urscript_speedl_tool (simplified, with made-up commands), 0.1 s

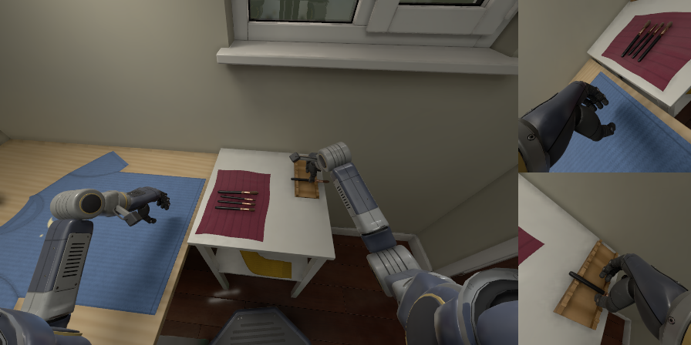R 202 566 494, 0 100 0, 10 0 99, 34, tips 15 23 124, 24 71 125, 6 72 126, -10 40 66, -21 39 60. L -330 561 322, 0 100 0, -38 0 -92, 39, tips 15 -20 124, 21 -74 125, 4 -74 125, -12 -75 122, -28 -76 109. Base. Camera 1423, 0 75 67, 100 0 0

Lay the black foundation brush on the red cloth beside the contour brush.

right: speedl(in_tool([0.002, 0.007, 0.049, 0.00, 0.00, 0.00]), a=5)
right: rq_move(180)
right: set_thumb([0.000, 0.041, 0.000])
right: set_index([-0.005, -0.041, 0.000])
right: set_middle([0.000, -0.062, -0.011])
right: set_ring([0.000, 0.000, 0.000])
right: set_little([0.000, 0.000, 0.000])
left: speedl(in_tool([0.000, 0.000, 0.000, 0.00, 0.00, 0.00]), a=5)
left: rq_move(151)
left: set_thumb([0.000, 0.000, 0.000])
left: set_index([0.000, 0.000, 0.000])
left: set_middle([0.000, 0.000, 0.000])
left: set_ring([0.000, 0.000, 0.000])
left: set_little([0.000, 0.000, 0.000])
set_base([0.000, 0.000, 0.00])
